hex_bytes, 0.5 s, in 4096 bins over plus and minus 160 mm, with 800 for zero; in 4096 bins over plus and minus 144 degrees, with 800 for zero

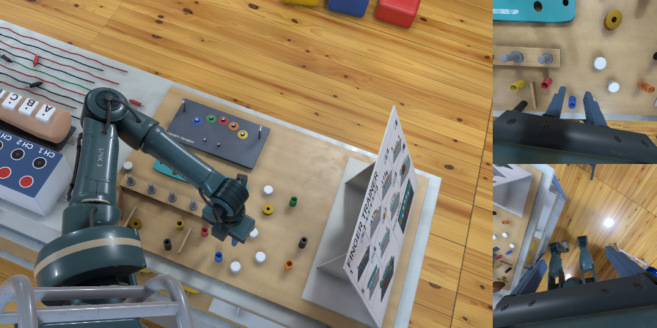R 174 890 64, 0 100 0, 31 0 -95, 110. L 30 1146 462, 1 100 0, 85 -1 -53, 34. Base. Camera 1217, 6 87 50, 100 -7 0

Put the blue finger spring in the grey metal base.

80080080080080080000074580F8048007FC6E1AFE800800800
